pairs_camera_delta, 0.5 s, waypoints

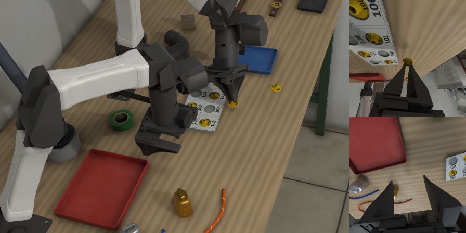R -52 53 1333, 8 68 73, 38 -70 61, 75. L 148 -47 1478, 0 97 24, 87 12 -48, 10. Camera 1083, -12 -70 -71

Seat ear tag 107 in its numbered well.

R: position x=+0 y=+0 z=+0 | L: position x=-55 y=+9 z=+25 rotation rx=-0.3 ry=+3.7 rz=+2.9 grip=-10
